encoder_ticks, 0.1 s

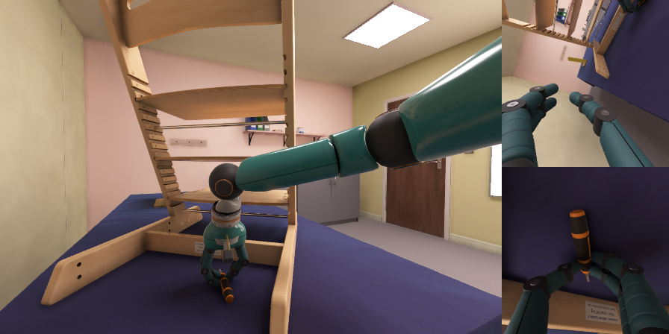R joints 84 58 -73 87 65 -70 -19, 607 -244 21, 27 -8 -96, 31 95 0, 10, tips 0 -14 144, 12 14 147, -12 12 146. L joints 1 60 -10 143 163 25 -98, 438 208 181, 89 -43 -11, -23 -23 -94, 18, tips 0 -15 144, 12 -47 147, -12 -51 147. Torso joints 420. Base. Head -32 1. Camera 178 -48 284, 85 -53 -3, -53 -85 0
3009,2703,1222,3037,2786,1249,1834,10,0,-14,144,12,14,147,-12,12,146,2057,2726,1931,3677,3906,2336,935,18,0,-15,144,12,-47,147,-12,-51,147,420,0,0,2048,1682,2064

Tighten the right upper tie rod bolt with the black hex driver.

3019,2705,1205,3035,2793,1259,1838,0,0,16,126,12,-14,133,-12,-13,133,2058,2727,1932,3678,3907,2338,935,17,0,-15,144,12,-47,146,-12,-52,146,420,0,0,2048,1683,2064
